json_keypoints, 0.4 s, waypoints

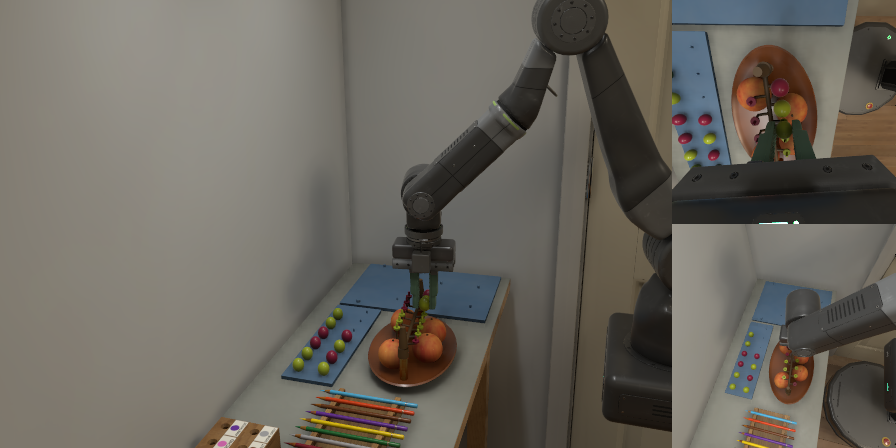R 497 31 104, 0 0 -100, -99 -11 0, 20. Camera 183 1209 703, 36 -87 -34, -93 -37 -5
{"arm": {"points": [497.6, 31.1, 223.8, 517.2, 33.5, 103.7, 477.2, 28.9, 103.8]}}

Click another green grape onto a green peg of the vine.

{"arm": {"points": [497.5, 31.1, 209.8, 507.3, 32.4, 89.8, 487.1, 30.1, 89.8]}}
